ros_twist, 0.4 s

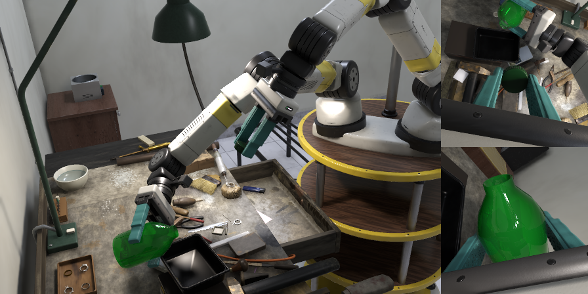R 904 -356 165, 92 33 -22, 30 -20 93, 77. L 699 -204 347, 33 -44 -83, -69 -72 11, 37. Camera 1494 165 818, -78 -42 -47, -45 89 -5

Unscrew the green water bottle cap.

right_twist: {linear: {x: 0.005, y: -0.001, z: 0.005}, angular: {x: -0.34, y: -0.14, z: 0.08}}
right_gripper: {position: 0.072}
left_twist: {linear: {x: 0.000, y: 0.000, z: 0.000}, angular: {x: 0.00, y: 0.00, z: 0.00}}
left_gripper: {position: 0.027}
